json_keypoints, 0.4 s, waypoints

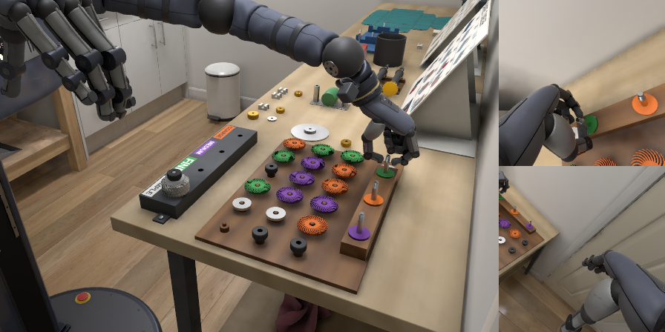R 440 -278 331, 0 0 -100, 100 0 0, 96, tips 15 -12 123, 21 106 124, 4 106 125, -13 107 122, -28 104 102. L 762 163 52, 0 0 -100, -100 0 0, 5, tips 17 -32 106, 18 -61 108, 6 -43 74, -10 -40 66, -21 -39 60. Base. Camera 703 -587 472, -24 83 -51, 96 27 -1
{"right": {"points": [440.0, -277.6, 451.2, 382.0, -277.6, 331.3, 498.0, -277.6, 331.2], "thumb": [14.9, -12.0, 123.1], "index": [21.1, 105.6, 124.2], "middle": [3.9, 106.3, 125.3], "ring": [-12.5, 106.7, 121.6], "little": [-28.1, 104.4, 102.2]}, "left": {"points": [761.8, 163.3, 171.9, 749.2, 163.3, 51.9, 773.9, 163.3, 51.9], "thumb": [17.3, -32.4, 106.2], "index": [18.2, -60.8, 108.2], "middle": [6.3, -43.5, 74.2], "ring": [-9.9, -40.3, 66.0], "little": [-21.4, -39.2, 59.7]}, "base": [0.0, 0.0, 0.000]}

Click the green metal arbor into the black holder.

{"right": {"points": [439.6, -277.6, 451.3, 381.7, -277.6, 331.3, 497.7, -277.6, 331.3]}, "left": {"points": [761.7, 163.3, 164.7, 751.7, 163.2, 44.7, 771.7, 163.2, 44.7], "thumb": [17.3, -36.7, 106.3], "index": [18.5, -53.9, 108.3], "middle": [6.2, -43.5, 74.3], "ring": [-9.9, -40.3, 66.2], "little": [-21.2, -39.1, 59.6]}, "base": [-0.1, 0.0, 0.000]}
